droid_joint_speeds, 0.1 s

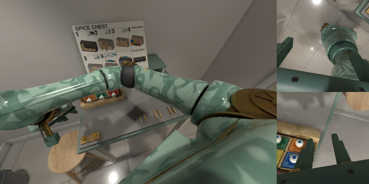R joints 89 -5 -81 91 108 -140 134, 479 72 949, 41 -14 -90, -10 98 -19, 34. L joints 143 71 -100 139 165 -124 112, 308 275 1086, 0 0 -100, 0 -100 0, 110. Torso joints 272. Base. Head -37 49. Camera 156 -47 1304, 53 -40 -75, -61 -80 0

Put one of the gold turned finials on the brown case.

[-0.31, 0.46, 0.16, 0.51, 0.51, 0.40, -0.15, 0.69, 0.00, 0.00, 0.00, 0.00, 0.00, 0.00, 0.00, 0.00, -0.001, 0.000, 0.000, 0.00, 0.00, 0.00]
